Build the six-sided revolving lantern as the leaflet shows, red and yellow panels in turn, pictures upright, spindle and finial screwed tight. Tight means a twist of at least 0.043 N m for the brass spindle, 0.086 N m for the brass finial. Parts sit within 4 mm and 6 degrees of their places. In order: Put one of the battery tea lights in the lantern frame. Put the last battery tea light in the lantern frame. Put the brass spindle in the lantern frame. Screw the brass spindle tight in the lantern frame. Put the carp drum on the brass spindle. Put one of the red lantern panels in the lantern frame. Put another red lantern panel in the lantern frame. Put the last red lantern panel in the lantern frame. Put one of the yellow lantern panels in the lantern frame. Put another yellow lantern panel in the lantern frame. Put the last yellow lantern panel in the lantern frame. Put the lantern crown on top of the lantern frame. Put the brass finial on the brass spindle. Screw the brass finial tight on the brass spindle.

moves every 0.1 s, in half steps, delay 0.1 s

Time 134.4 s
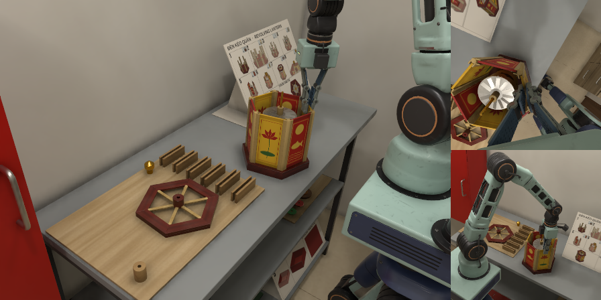C533 R565625502500600499599500511008e587496440

hold
hold
hold
R500482500
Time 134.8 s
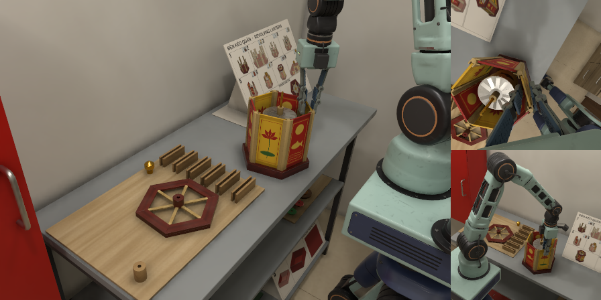C533 R565625502500600499599500511020e587496440

R500460498500500498526
R497434495
R487418492500502500500
R467420478500504502500
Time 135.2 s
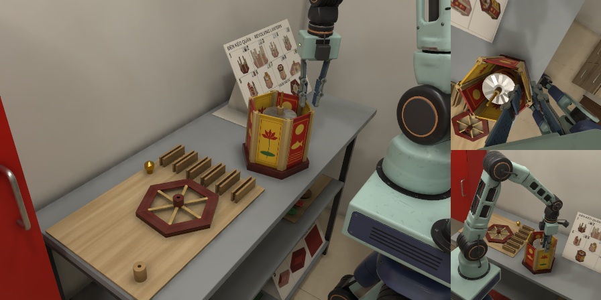C533 R565617501501600500599499511031e589494435

R446434461500506500500
R426468446500510498500
R416502440498514500500
R415526440498516500500
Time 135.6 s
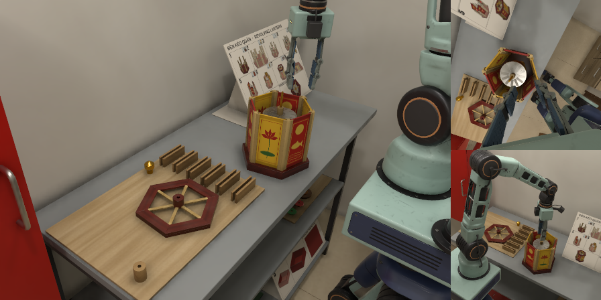C533 R554603493501600501600499505046e592491425

R416536440500518500500
R419540438500522500500
R422542441500522500500
R420542443500522502500
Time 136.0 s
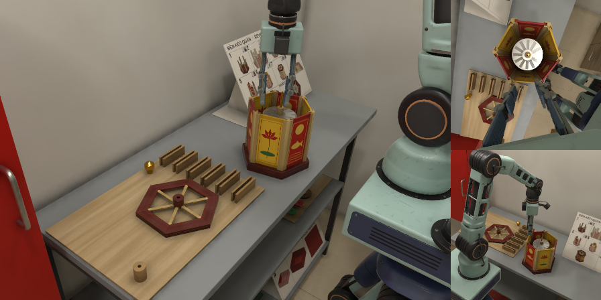C533 R536610480501600500600499491046e586492426

R418542442500524502500
R418542440500524502500
R418542440500524502500
R420542443500524502500
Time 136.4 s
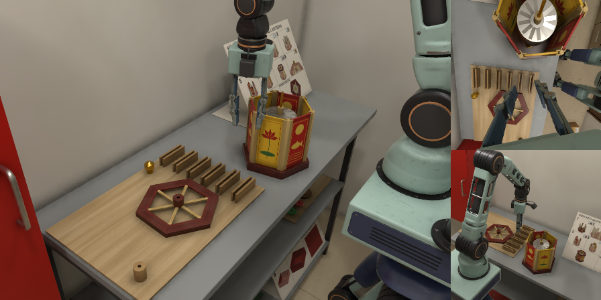C533 R518619467501600500597499474046e576495429

R420542443500522500500
R420540443500520500500
R420542443502520502500
R420544443502518502500
